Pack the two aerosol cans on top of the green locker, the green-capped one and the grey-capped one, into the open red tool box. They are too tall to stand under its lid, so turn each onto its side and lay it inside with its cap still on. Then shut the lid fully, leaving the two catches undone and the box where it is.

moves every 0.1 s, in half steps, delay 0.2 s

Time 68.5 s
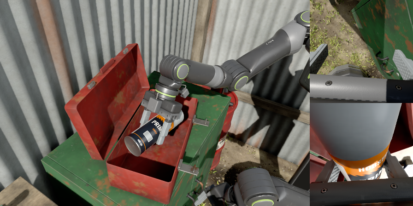C538 R497628367470586459573492432065e572606426 L538659319473596507455481588110e619639321

R503590505498500501500
R505580504
R505566504
R505550504
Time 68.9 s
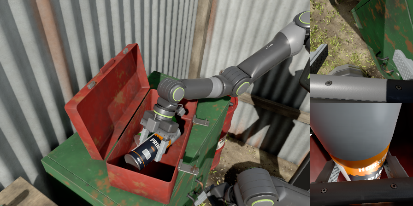C538 R496648367470586458573492432065e575613427 L538659319473596507455481588110e619639321

R505532504
R506522503500500500515
hold
R506502503
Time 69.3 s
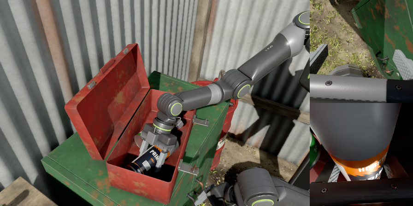C538 R496660367470585458573492432065e577615427 L538659319473596507456481588110e619639321

hold
hold
hold
hold
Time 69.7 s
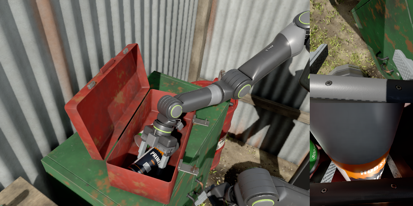C538 R496662367470585458573492432080e577615427 L538659319473596507455481588110e619639321

hold
R505496504 L501494502
R503486505e495478499 L501486502e496486500
R503474505e495462499 L504474502e497472502
R504460502e495450499 L504462502e497460502
R506452503e495448499 L504452502e494454501
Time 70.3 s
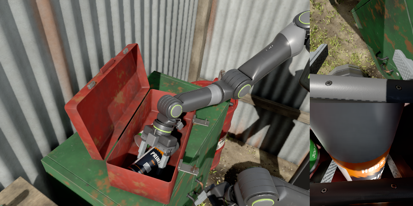C538 R496661367470586458573492432080e577614427 L538658319473596507456481588110e618638320

R506446503e495448499 L501446502e492450498
R505448504e495448499 L501450502e493452500
R504454502e495448499 L502456503e494456501
R504460502e495450499 L502460503e497458502
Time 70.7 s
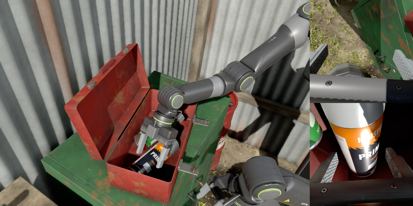C538 R496651367470585458573492432080e577606427 L538648319473596507456481588110e618629320

R505460504e495450499 L501460502e496458500
R505462504e495450499 L503462501e497458502
R505460504e495450499 L504460502e497458502
R506458503e495448499 L502458503e497458502
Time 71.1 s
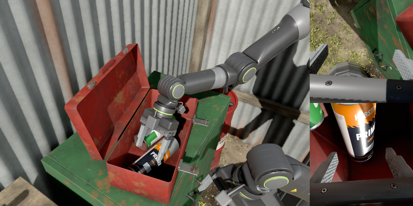C538 R496642367470585458573492432080e577597427 L538639319473596507456481588110e618620320

R506456503e495448499 L502456503e494454501
R504456502e494446497 L502456503e494454501
R504458502e494448497 L502460503e496456500
R505460504e495448499 L501462502e496458500
